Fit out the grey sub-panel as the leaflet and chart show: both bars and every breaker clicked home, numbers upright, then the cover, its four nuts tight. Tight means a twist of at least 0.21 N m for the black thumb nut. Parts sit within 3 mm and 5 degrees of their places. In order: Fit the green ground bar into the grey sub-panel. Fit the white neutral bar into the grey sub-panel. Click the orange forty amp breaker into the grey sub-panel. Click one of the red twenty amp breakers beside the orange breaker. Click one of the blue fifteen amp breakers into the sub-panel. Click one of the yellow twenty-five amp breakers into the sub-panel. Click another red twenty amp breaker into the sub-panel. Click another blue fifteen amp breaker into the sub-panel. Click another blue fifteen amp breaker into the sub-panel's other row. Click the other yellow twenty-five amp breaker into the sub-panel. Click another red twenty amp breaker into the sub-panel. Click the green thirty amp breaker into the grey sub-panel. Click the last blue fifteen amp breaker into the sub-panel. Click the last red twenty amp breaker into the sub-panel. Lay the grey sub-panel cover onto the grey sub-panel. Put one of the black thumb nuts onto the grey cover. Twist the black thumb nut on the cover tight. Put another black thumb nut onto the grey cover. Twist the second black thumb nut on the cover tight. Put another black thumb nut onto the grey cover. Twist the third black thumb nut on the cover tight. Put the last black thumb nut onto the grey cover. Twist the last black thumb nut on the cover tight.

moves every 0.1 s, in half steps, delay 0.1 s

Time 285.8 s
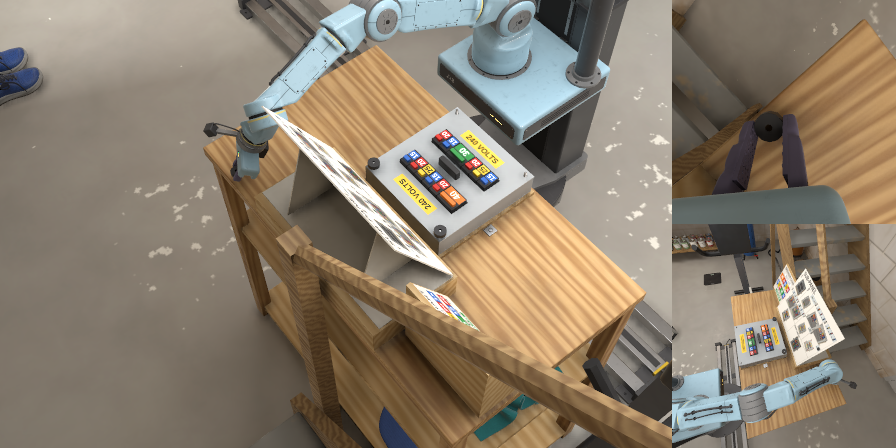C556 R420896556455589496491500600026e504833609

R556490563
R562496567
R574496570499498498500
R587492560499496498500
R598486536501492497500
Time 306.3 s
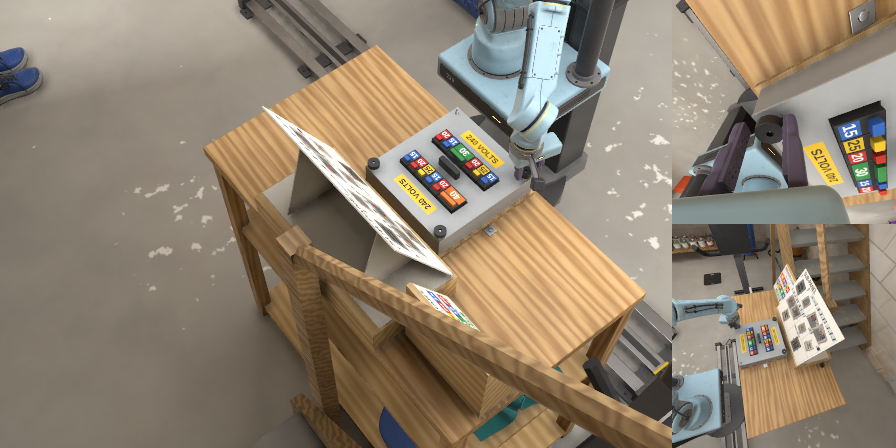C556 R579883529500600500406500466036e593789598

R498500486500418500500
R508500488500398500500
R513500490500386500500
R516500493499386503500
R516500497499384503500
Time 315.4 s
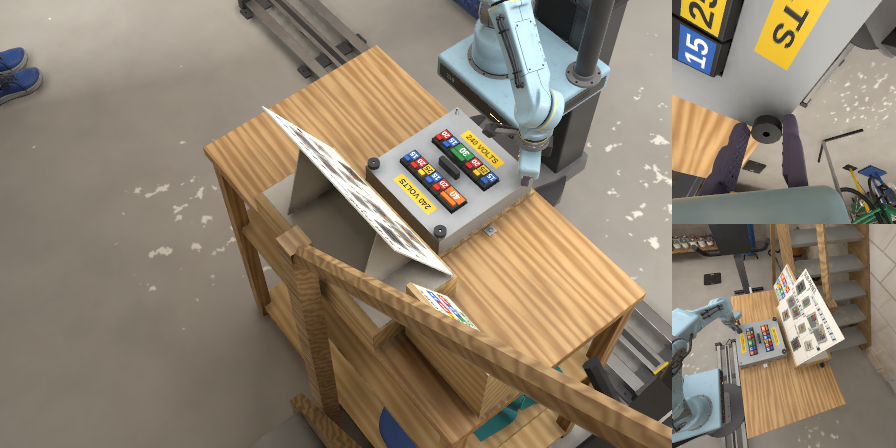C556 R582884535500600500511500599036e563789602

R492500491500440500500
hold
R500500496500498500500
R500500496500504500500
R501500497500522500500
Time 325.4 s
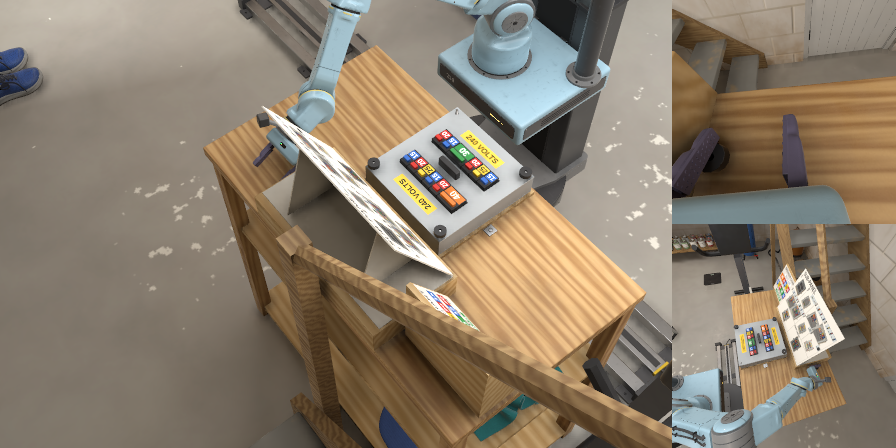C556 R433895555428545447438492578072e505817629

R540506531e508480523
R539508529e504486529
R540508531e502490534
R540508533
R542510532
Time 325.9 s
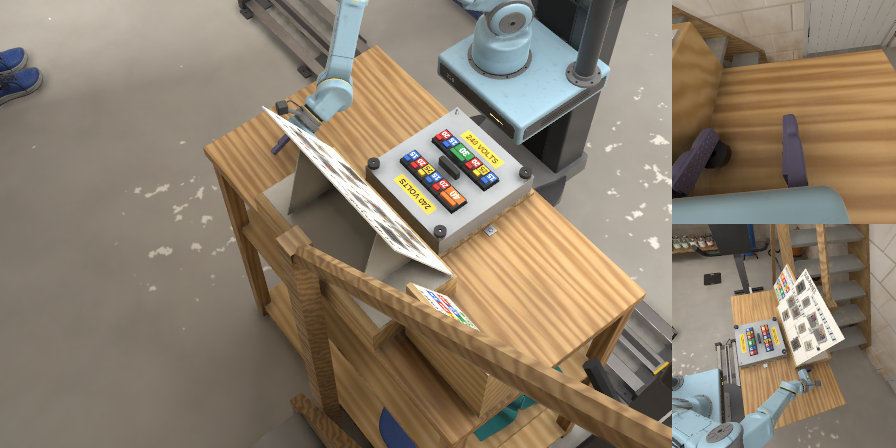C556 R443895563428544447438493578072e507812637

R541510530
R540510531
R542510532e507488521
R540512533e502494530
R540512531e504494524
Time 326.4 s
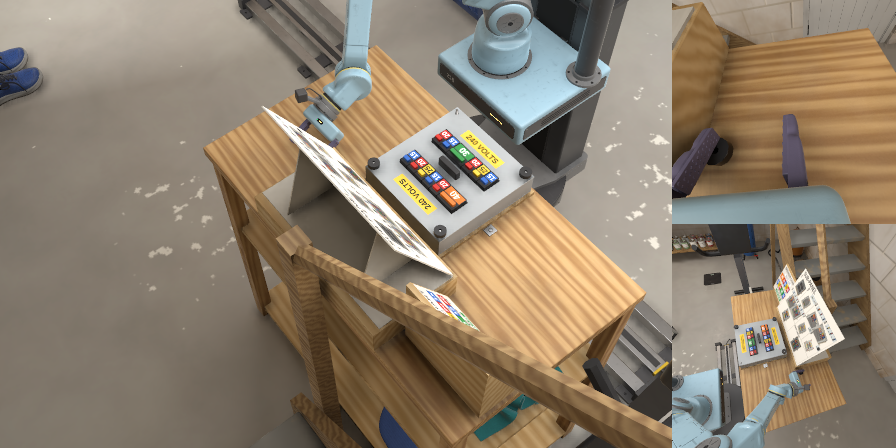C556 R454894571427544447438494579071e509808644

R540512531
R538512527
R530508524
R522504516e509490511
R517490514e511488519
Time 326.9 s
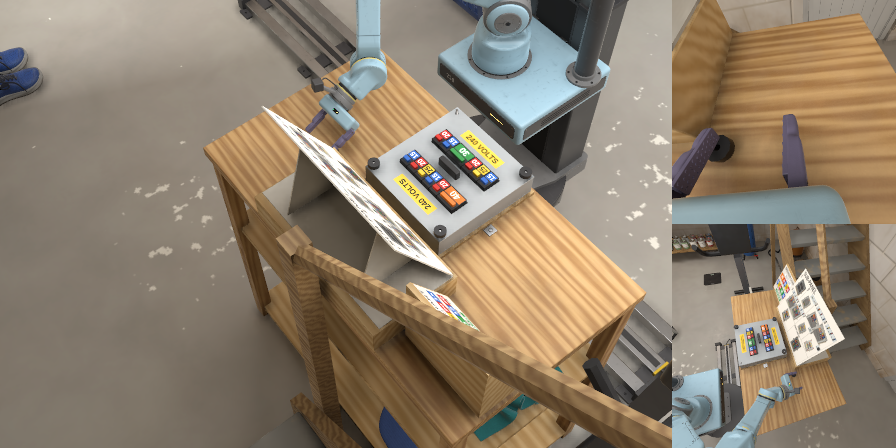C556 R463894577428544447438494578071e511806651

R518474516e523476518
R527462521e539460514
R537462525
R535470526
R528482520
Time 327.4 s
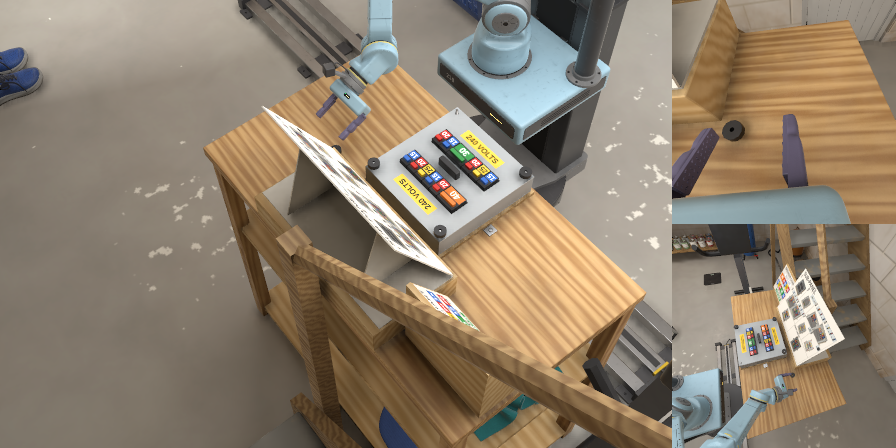C556 R470886583428545447438491578072e518798656

R514492511
hold
hold
R499504494507500495500
R500508489514498487483
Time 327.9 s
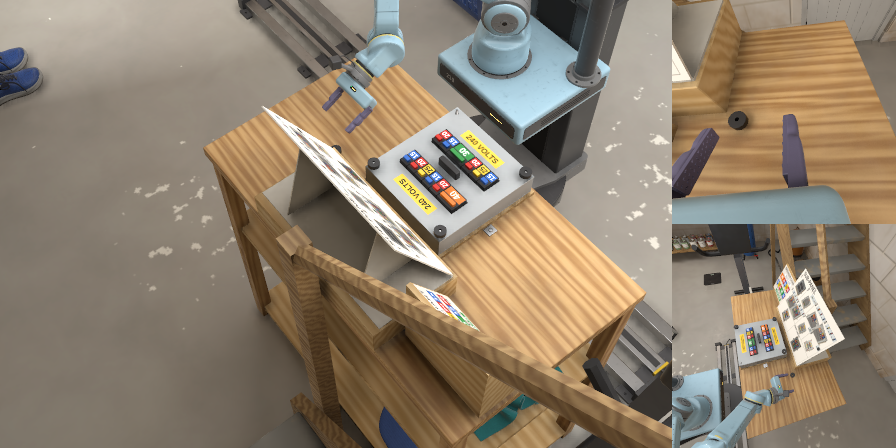C556 R473885585428546448438491578072e523795657

R499510483522498475500e526480474
R499514478529498468468e532478458
R502510480523498473500
R503504488511498486500
R501502497508498492500
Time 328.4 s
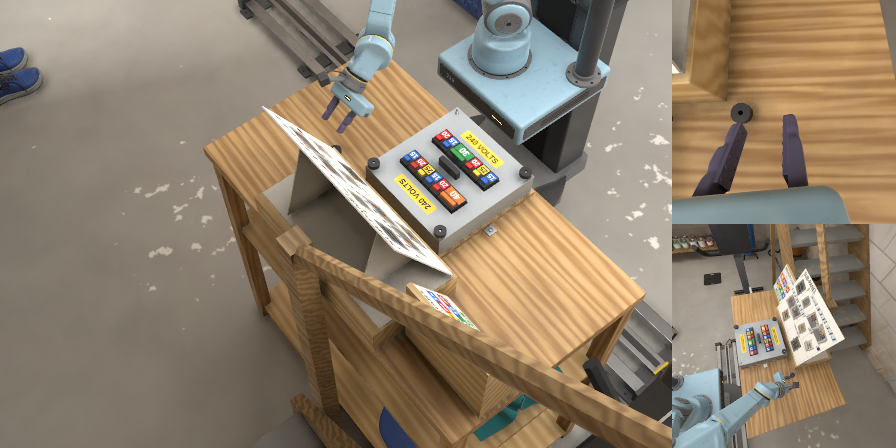C556 R473888580442569458434490574039e529790648

R498502496506500493500
R500502496506500493500
R500504496506500493500
R500504496506500493500
R500502496504498494500
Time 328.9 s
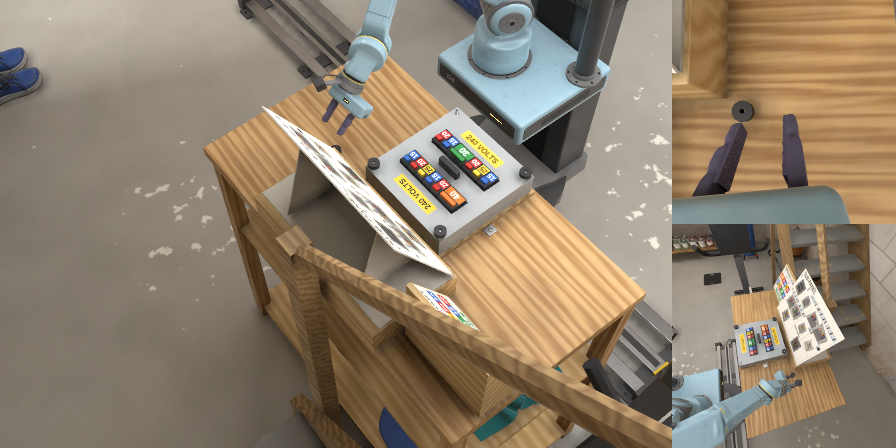C556 R473889579447575461433490573039e533788642

R500500496504498494500
R501506497508500492500
R503508497508500492500
R500504496504500494500
R498498496503500497500
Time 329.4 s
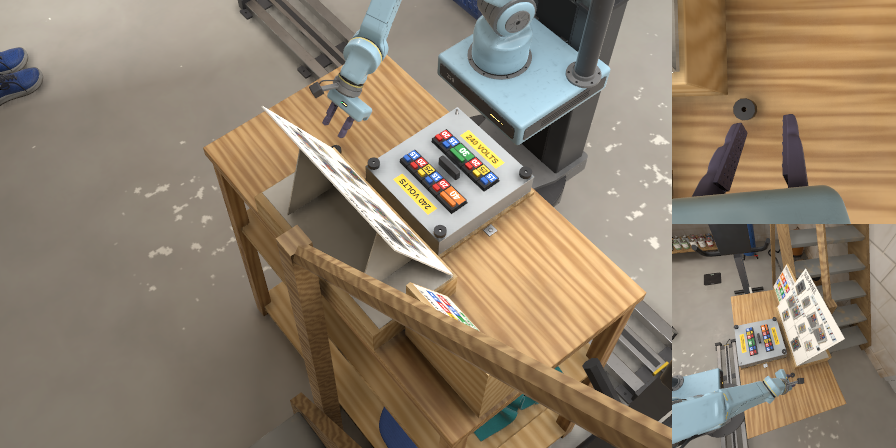C556 R473890578452581465431490572039e538787632

R500504496504498494500
R500510496505498491500e533506431
R500508496506500493500e540508421
R501494493505500496500e547508427
R499492492508498492500e542516425
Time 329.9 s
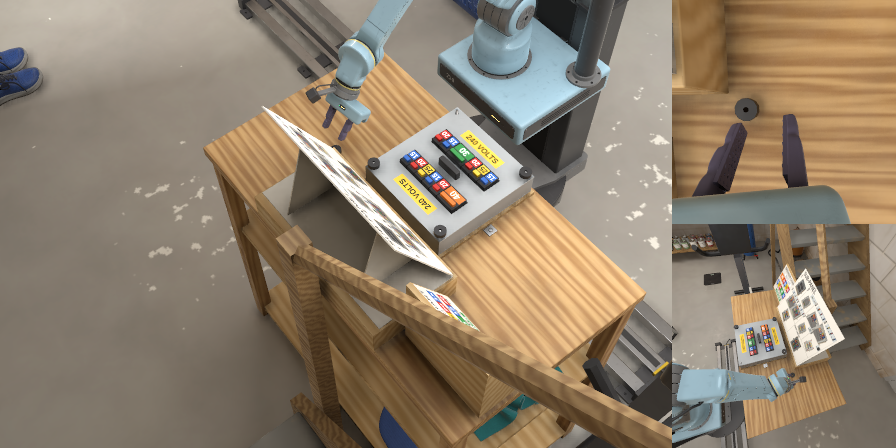C556 R474891577457585468430492571039e546788618

R499500487515498485500e533528420
R501506487519498479500e523536422
R501508488519498479500
R501508487519496479500
R501510482523496473500
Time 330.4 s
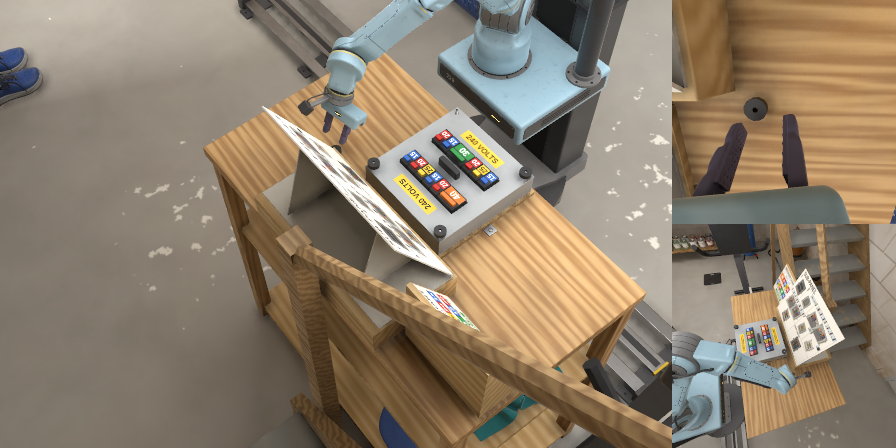C556 R474891573473594480427493568039e554795598

R504510479528496464500
R502508480527496466500e463546466
R501506487518496477500
R502504495510498487500
R501502497
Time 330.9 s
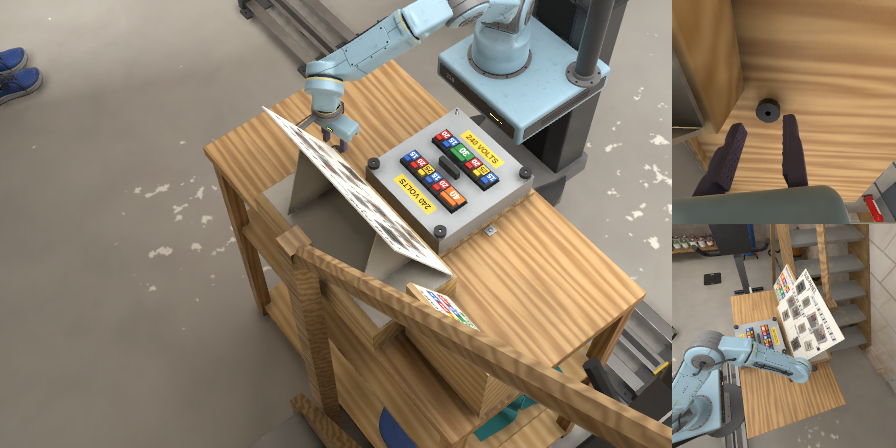C556 R474893569498600499423499564039e547806588

hold
hold
R500506500
R500514500
R500524500
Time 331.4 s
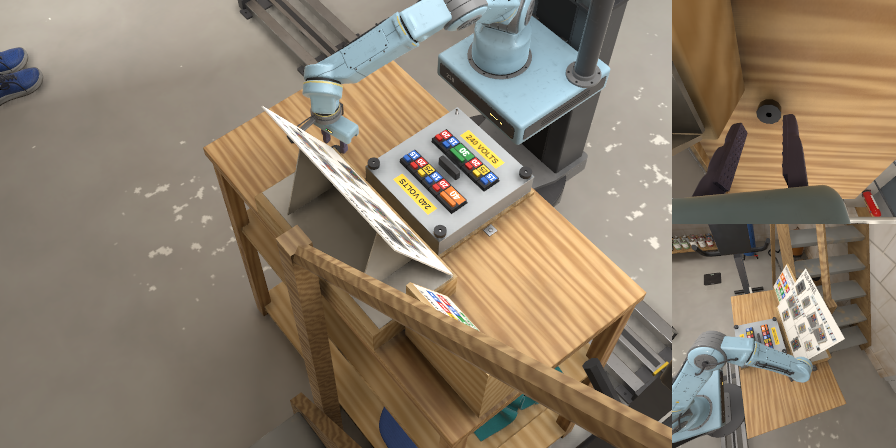C556 R474894568500600500423500564039e546807587

R500528500
R502526499
R504522498
R505512496
R505504496
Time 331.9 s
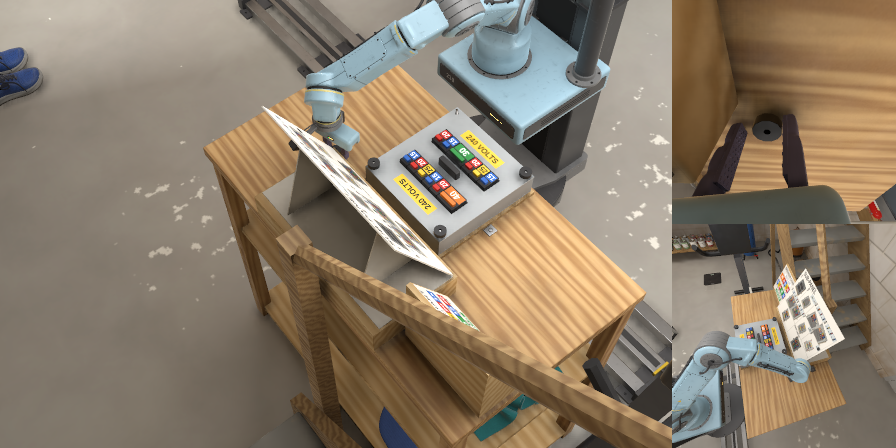C556 R475900568500600500423500564039e545810585

hold
hold
R500500500500500500460
hold
hold
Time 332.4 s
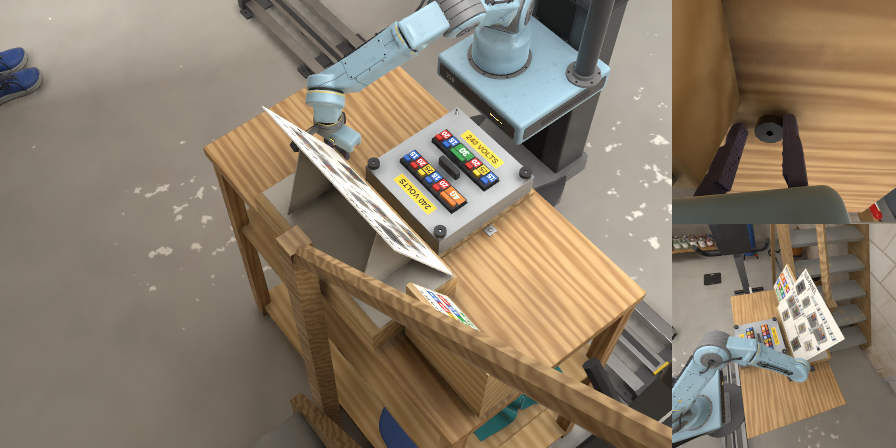C556 R475900568500600500423500564035e545810585

hold
hold
hold
hold
hold
R503490503
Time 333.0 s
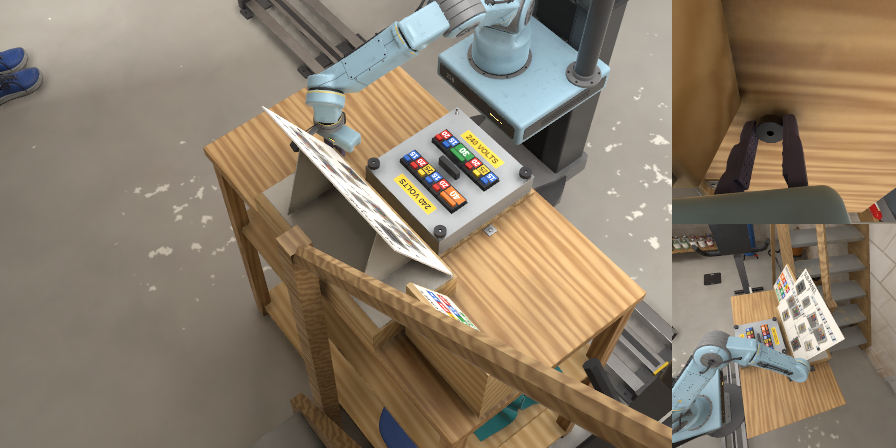C556 R475900568500600500423500564025e545810585

R508480509500498500500
R522474525500496500500
R540474541499492498500
R558474553500474500500
R570478555500452500500
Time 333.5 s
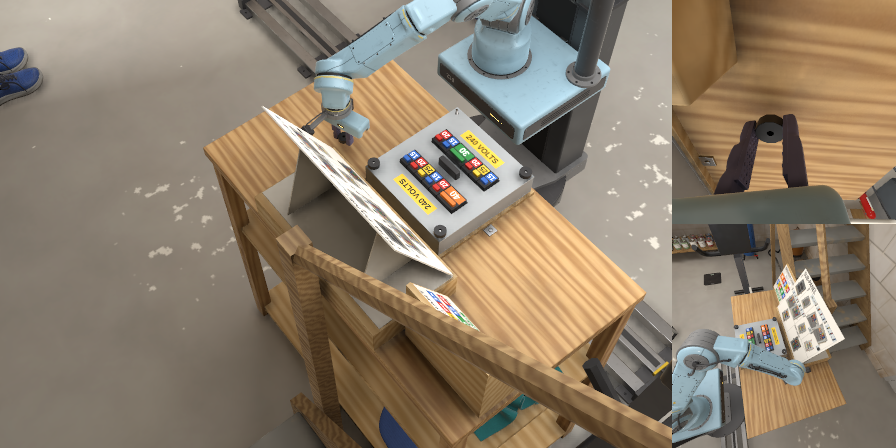C556 R482895575500600500419500559025e550803589

R576480545502428499500
R577478536502410499500
R578476529502400499500
R577476527502396499500
R577476526503394501500
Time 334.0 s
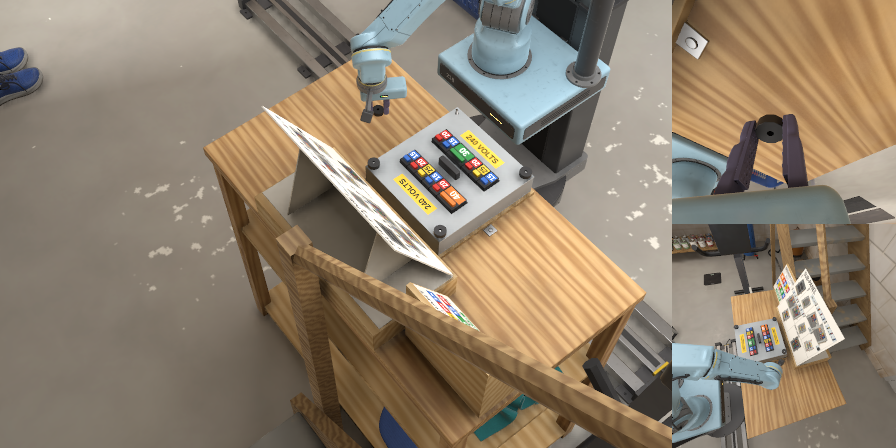C556 R503888585500600500401500485025e561786608

R577474527501394502500
R575476526500396500500
R575476526502396499500
R577476526503394501500
R575476526503396501500
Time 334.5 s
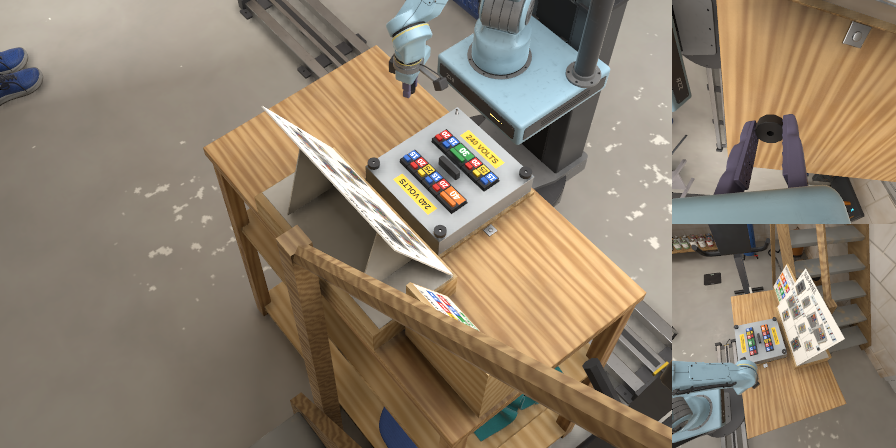C556 R524882593500600500460499408025e571776629

R574476524502396499500
R573476523502394499500
R562480517500396500500
R546486506500396500500
R530492494500396500500
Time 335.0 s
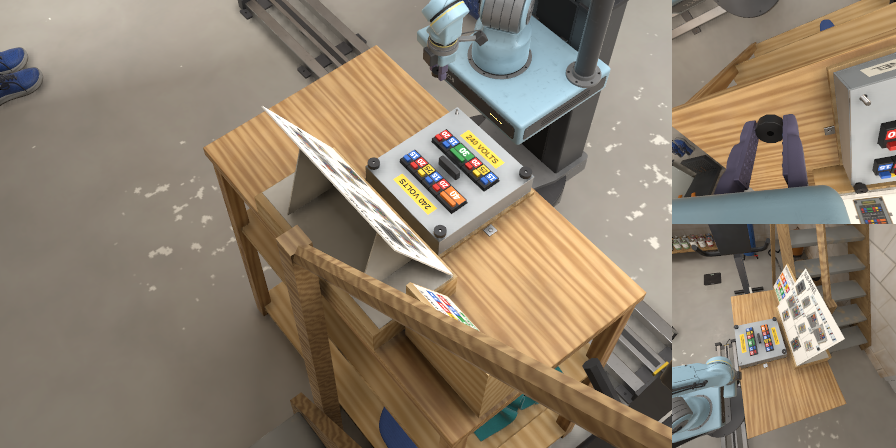C556 R543876599500600500556500417025e581773648

R514496483500396500500
R506498478501398502500
R502500475501400502500
R502500475500398500500
R502500475500400500500
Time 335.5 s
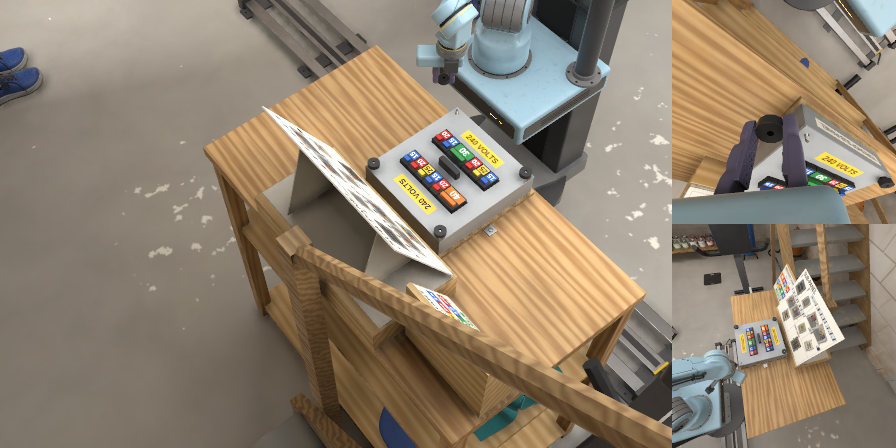C556 R546875593500600500600500501025e582773647

R502500475501400502500
R500500476501402502500
R500500476498402501500
R500500476500402500500
R500500476500400500500
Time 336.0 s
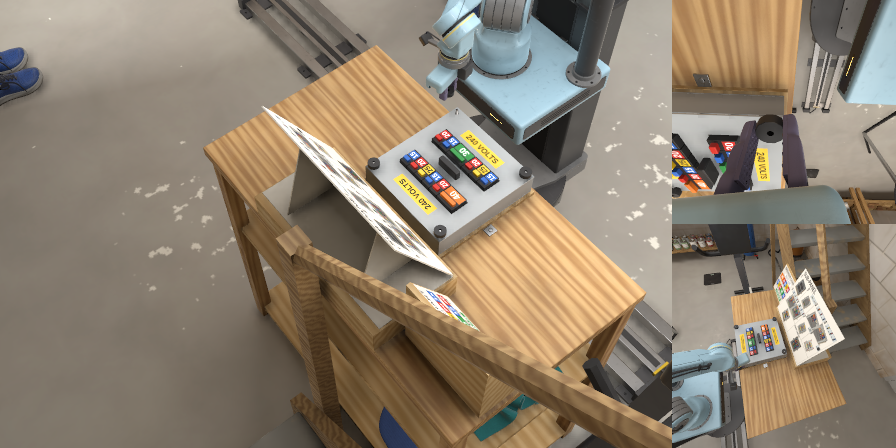C556 R546875586500600500557500582025e580773642

R500500476500400500500
R502504480500408500500
R502510480500420500500
R500512485500440500500
R500512491500466500500
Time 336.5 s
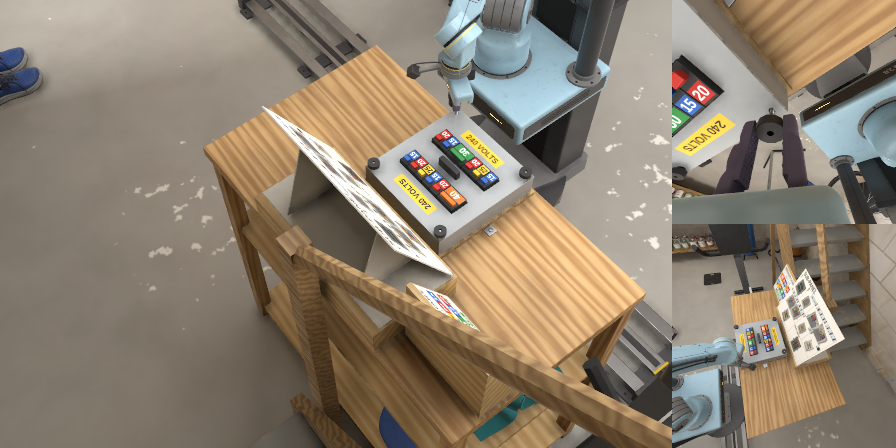C556 R546876580500600500477500597025e579774637

R501510497500484500500
hold
R500500500498498501500
hold
R500500500500500500500
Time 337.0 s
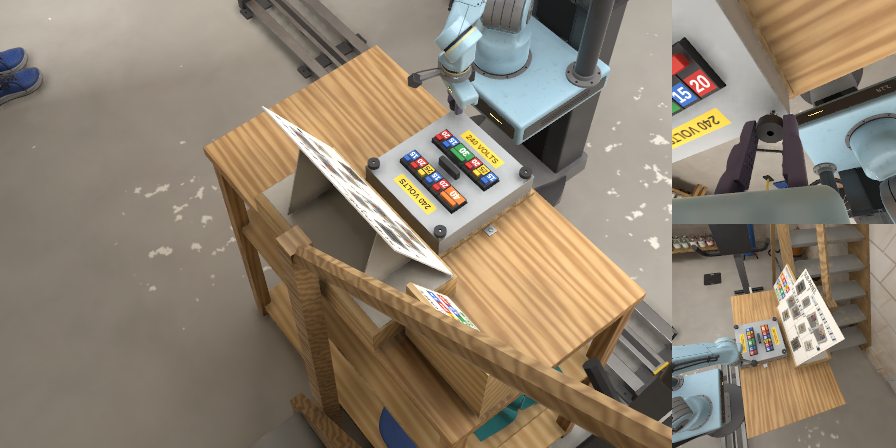C556 R547878580500600500465500594025e578774635

hold
R502502499
R504504500
R504506500
R505508502
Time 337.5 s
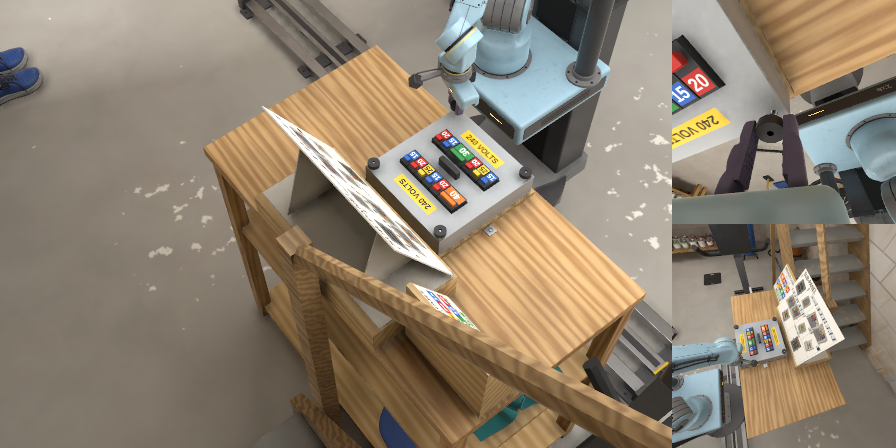C556 R547879580500600500465500594025e578774635

R504512500
R503514501
R501516502
R502516499
R502510499
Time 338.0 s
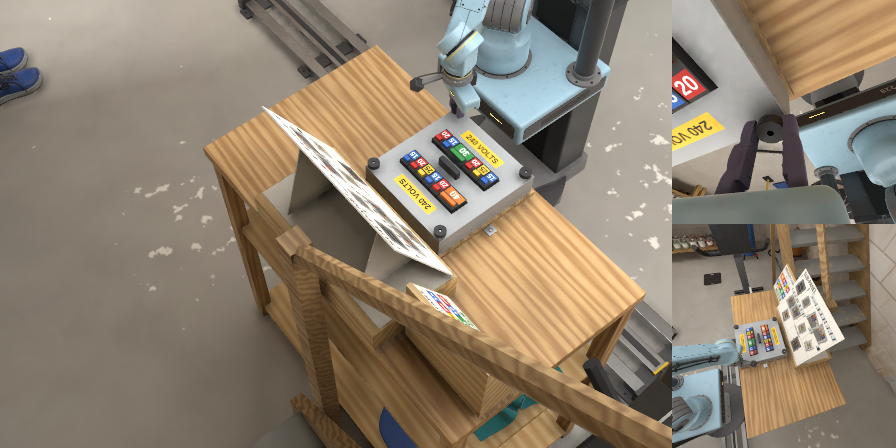C556 R548882580500600500465500594025e577775633

R502506499500514500500
R504506500499538498500
R509506500499564498500
R511506500499584498500
R513506499499592498500e512502493
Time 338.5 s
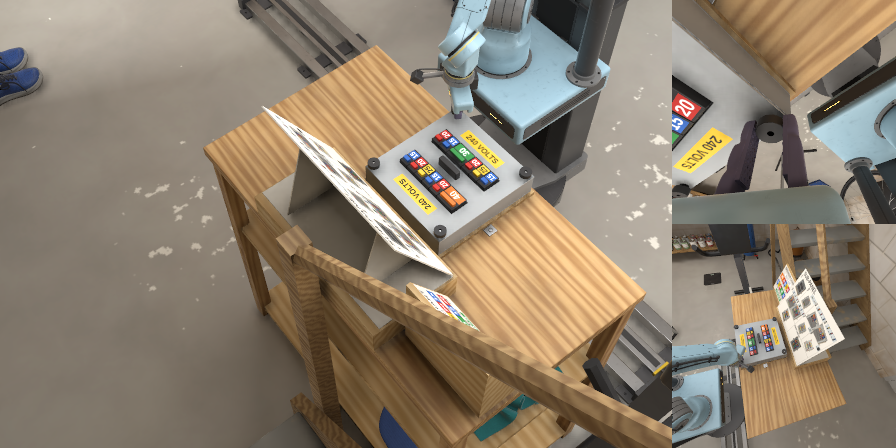C556 R549882580499600500500500600025e578775632

R512506497499596498500
R513506494499596498500
R510506493499596498500
R509506492498596496500
R509506490497596497500
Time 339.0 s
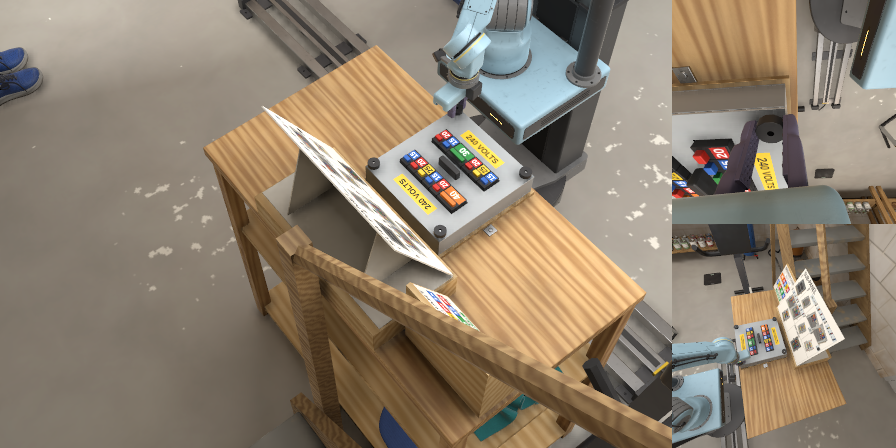C556 R551882579499600501579500562025e580775632

R506506489499598498500
R505506487499600498500
R503506488499602498500
R501506487499600498500
R499506487499602498500e513506479
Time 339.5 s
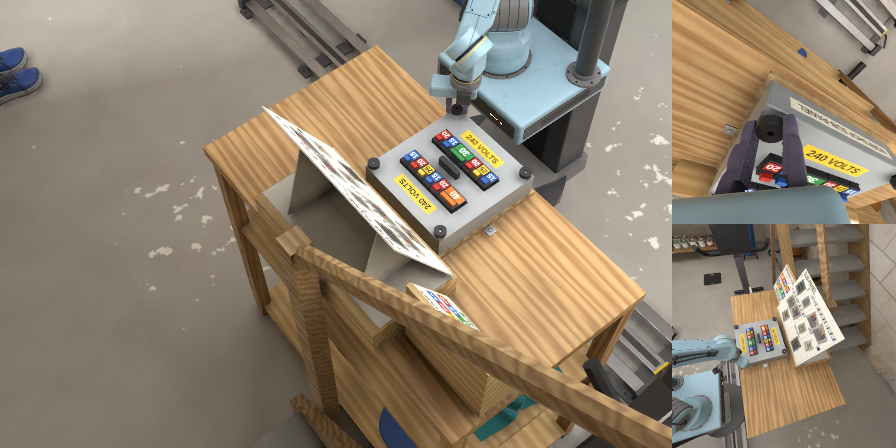C556 R552882577499600500596501472025e581775629

R497506488499606498500
R493506490499610498500
R492508491498610496500
R491508493497610499500
R489508496497610499500
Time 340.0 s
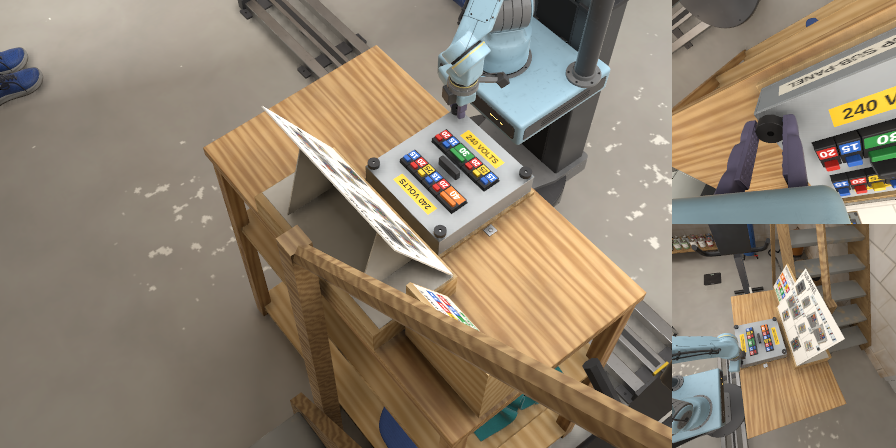C556 R550882574499600501528501404025e584776625

R490508498497612497500e515506480
R489508500497610499500
R491508504497610499500
R492508506497612499500
R494508507497612499500
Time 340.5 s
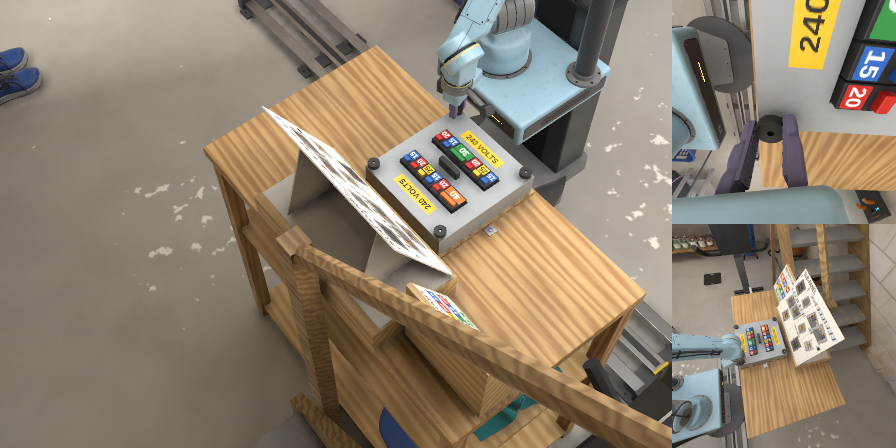C556 R547882575500600501431500428025e588778621

R495508509497612499500e528508479
R498508510497612499500
R500508511498606501500
R501508508500588500500
R502508505500566500500
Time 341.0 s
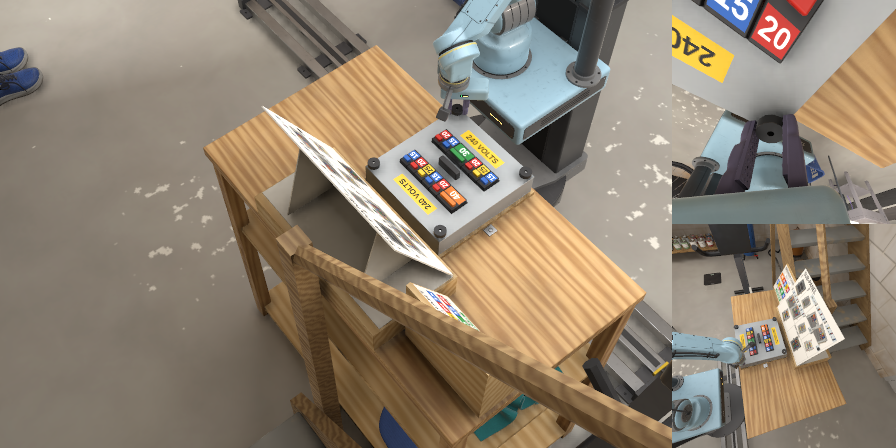C556 R546882578500600500402500520025e595779617

R503508503500536500500
R502508499
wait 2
R502506499
R502504499
R502502499
R502498499
R502496499
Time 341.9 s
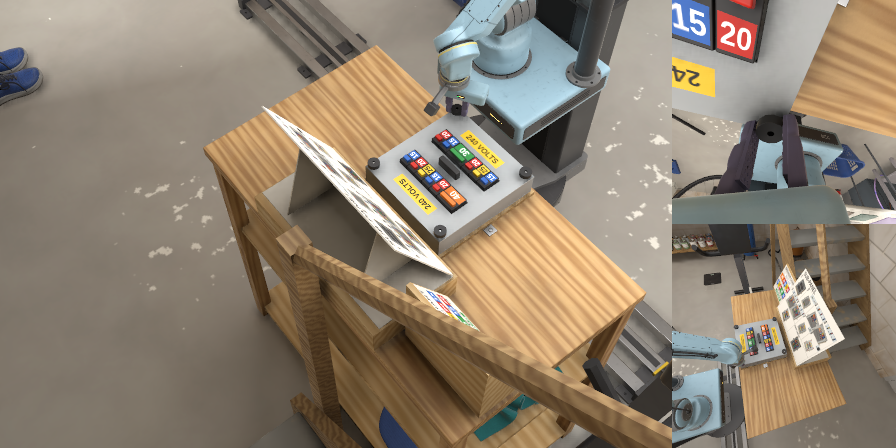C556 R546882578500600500409500542025e599781615

R502494499
hold
hold
R502494499500500500511
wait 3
R498500496499482498500
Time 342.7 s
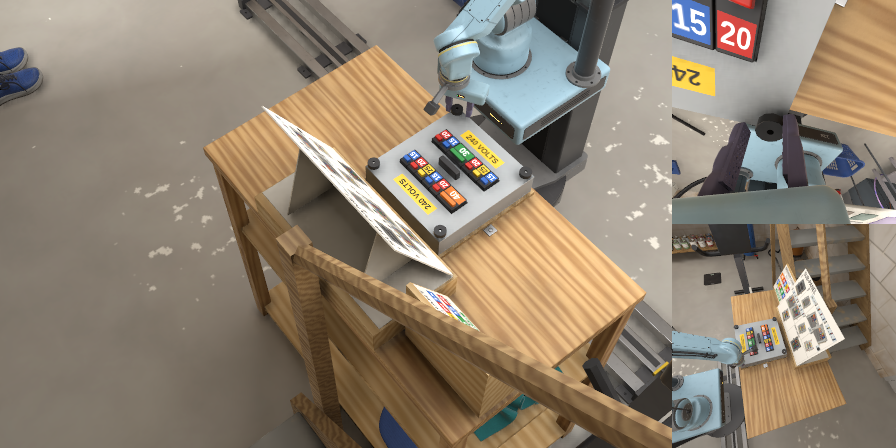C556 R546882578499600500409499542036e599780615

R493506494499448498500
R492508491498416501500
R494504487498396501500
R503500486500388500500
R506500484501386502500
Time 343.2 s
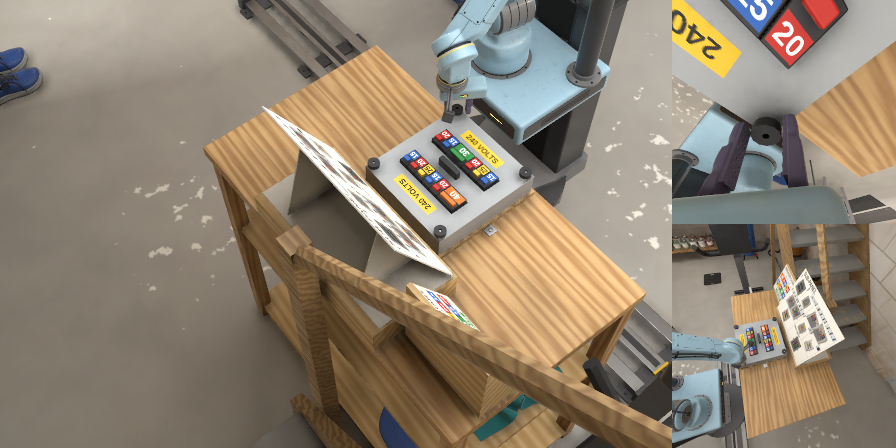C556 R545883576500600500401500485036e592779618

R511498484501384502500
R512498488500386500500
R516500491500386500500
R517500495500386500500
R517500499501386502500
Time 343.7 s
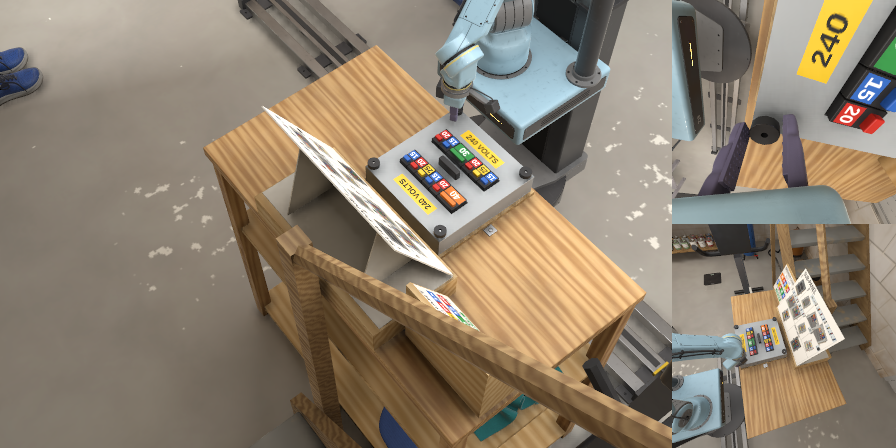C556 R548883573500600500468500405036e585777621

R517500504501388502500
R516500506500390500500
R515500509500390500500
R512500512500390500500
R510500513500392500500
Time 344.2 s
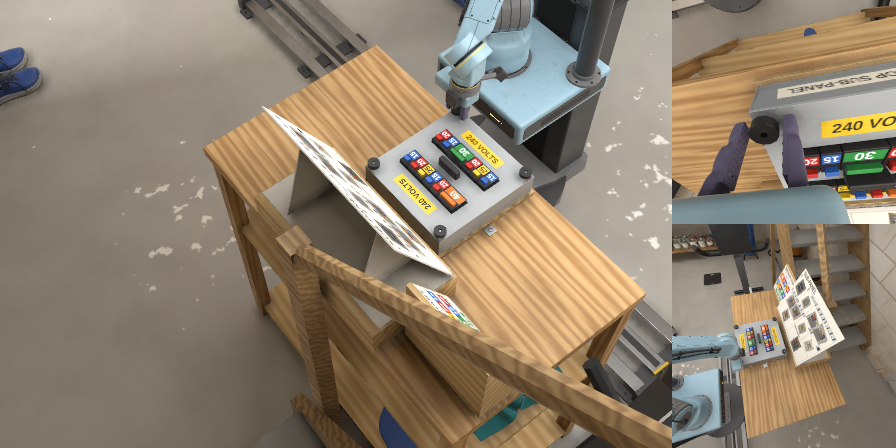C556 R552883574500600500568500426036e582776626

R506500513501396502500
R503500516499398503500
R501500517500400500500
R496500515500402500500
R493500514500402500500
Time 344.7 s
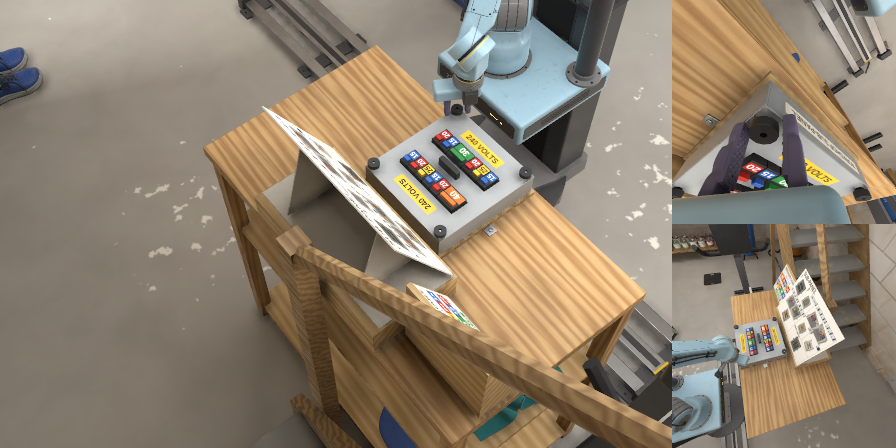C556 R554883578500600500599500517036e580775631

R492500512500406500500
R491500510501406502500
R489500509499408503500
R487500506500408500500
R486500504500408500500
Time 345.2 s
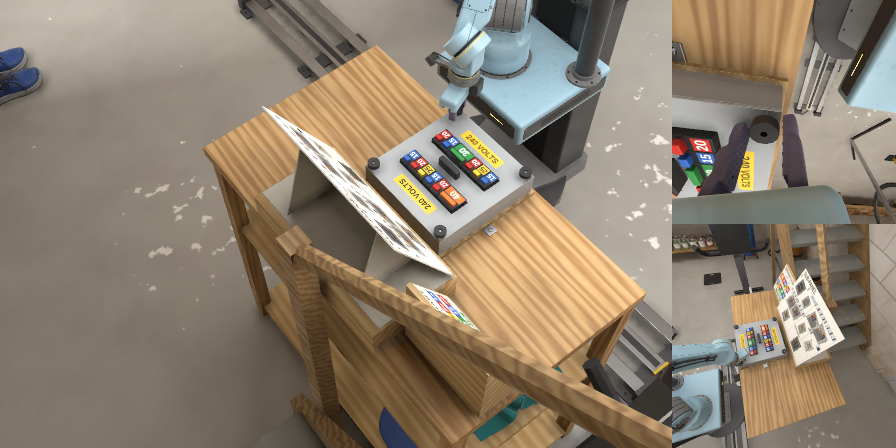C556 R551883581500600500547500588036e579775633

R487500499500410500500e499502494
R489500494500414500500
R493500488500430500464
R495500493500466500500
hold
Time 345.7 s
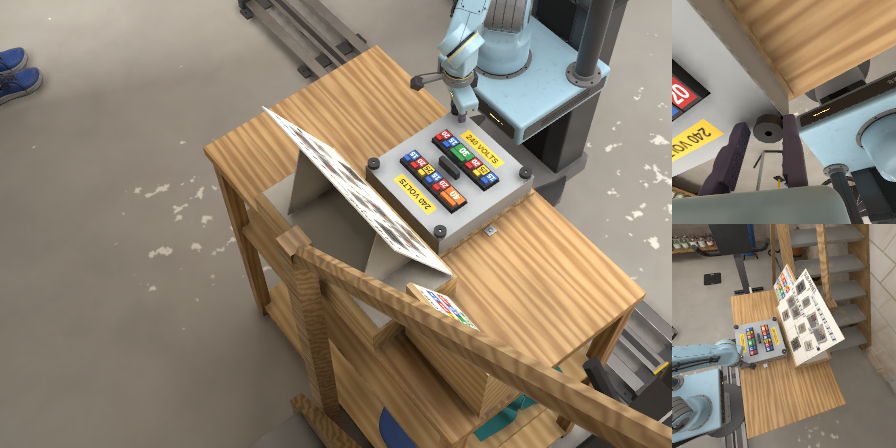C556 R548883581500600500469500595034e578775632

hold
hold
R499500498
hold
hold
R504500498500536500500
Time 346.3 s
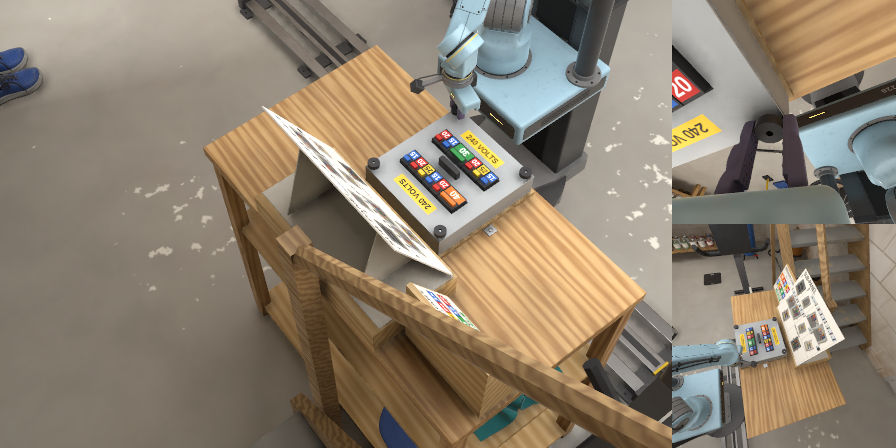C556 R548883580500600500465500594025e578775632

R506500499500572500500
R508500499500590500500
R510500498500596500500
R509500496500598500500
R508500494500600500500
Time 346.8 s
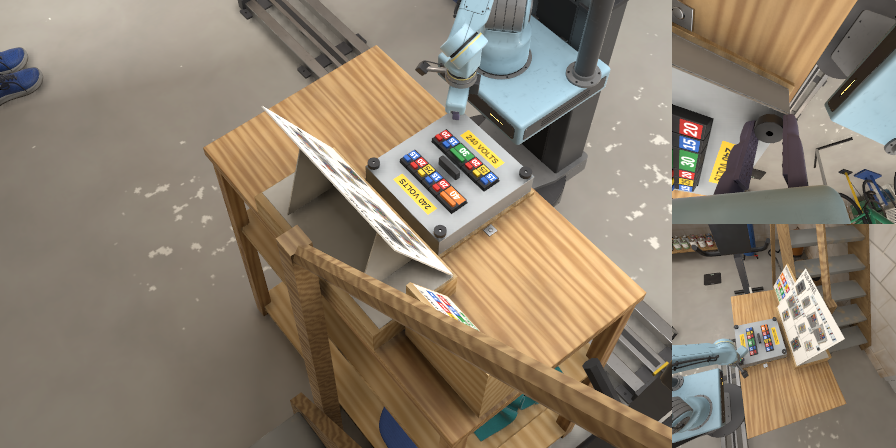C556 R550883580500600500534500594025e579775632

R508500492499600498500
R505500491499598498500
R505500491500596500500
R502500490500598500500
R502500490499598498500e511502486
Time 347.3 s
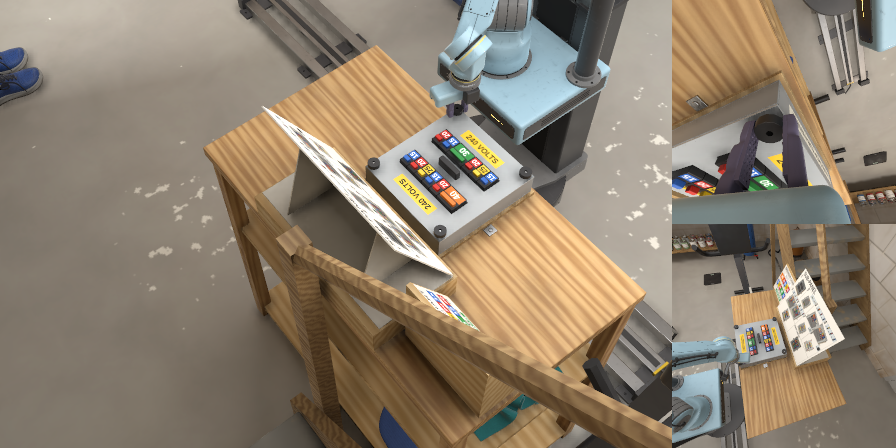C556 R552883578500600500596500528025e580775631

R500500489499602498500
R498500490500604500500
R496500491499604498500
R494500492499606498500
R492500492499606498500
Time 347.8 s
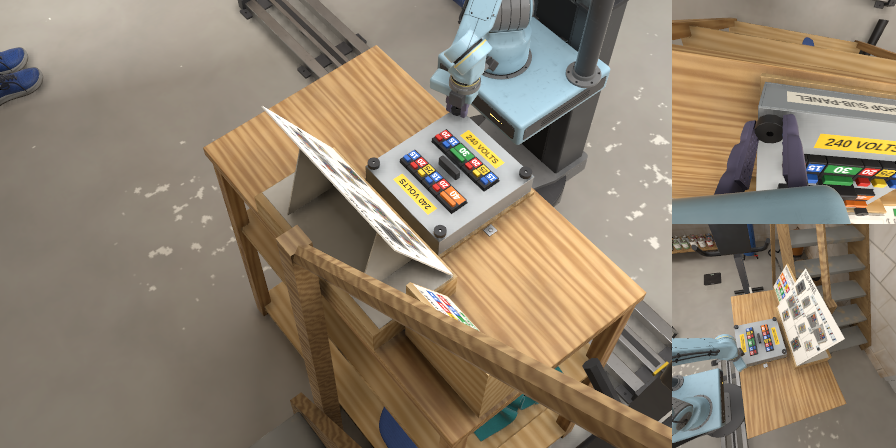C556 R551883575499600500577500436025e582776627

R491500495499608498500
R491502495499608498500e514506483
R490502498498610496500e517506484
R489502500499610498500e513504485
R491502504499612498500e514502487
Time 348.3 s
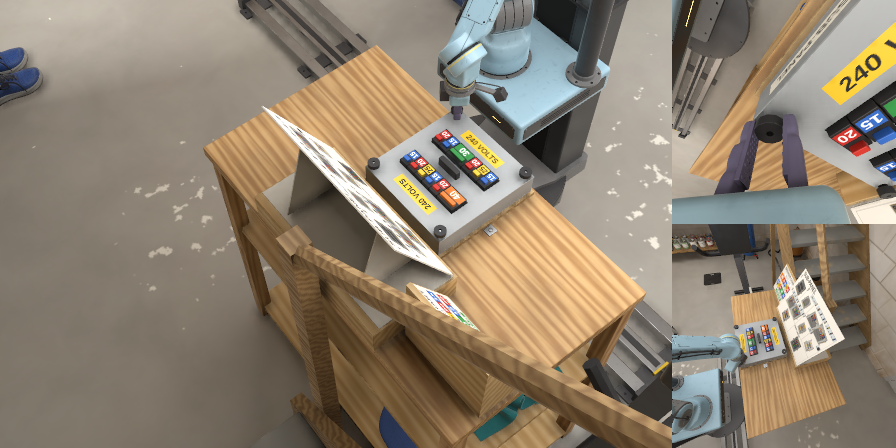C556 R548883574500600501484500401025e585777623

R492502506499616498500e518504486
R492502508499616498500e520506487
R495502509499614498500e523506488
R498502510499616498500e528506484
R500502511499614498500
